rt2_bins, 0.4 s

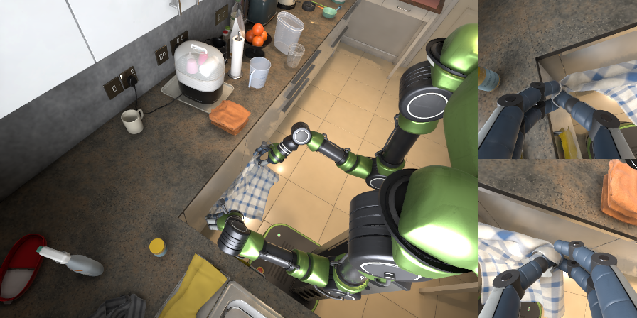R 447 -114 1020, 64 0 -77, 31 -91 26, 0, tips 0 -6 144, 12 4 146, -12 2 147. L 447 226 1020, 64 0 -77, -32 -91 -26, 0, tips 0 4 145, 12 -6 147, -12 -3 146. Base. Camera 269 465 1903, 23 -49 -84, -84 -53 9

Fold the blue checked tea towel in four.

0 125 128 129 128 128 128 254 128 128 128 128 128 128 128 128 128 125 128 129 128 128 128 255 128 128 128 128 128 128 128 128 128 128 128 128
